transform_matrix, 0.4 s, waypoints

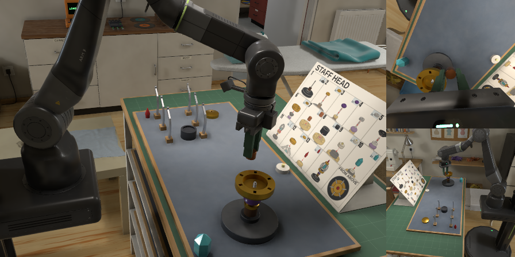R 534 -225 1044, 0 0 -100, 78 63 0, 25. Base. Camera 146 -908 1539, 28 82 -50, 95 -30 4
matrix: -0.627 0.779 -0.002 0.534 0.779 0.627 0.004 -0.225 0.005 0.001 -1.000 1.044; gripper: 0.025
base: 0.000 0.000 0.000

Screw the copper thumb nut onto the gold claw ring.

matrix: -0.779 0.627 -0.005 0.516 0.627 0.779 0.003 -0.298 0.006 0.000 -1.000 1.043; gripper: 0.000
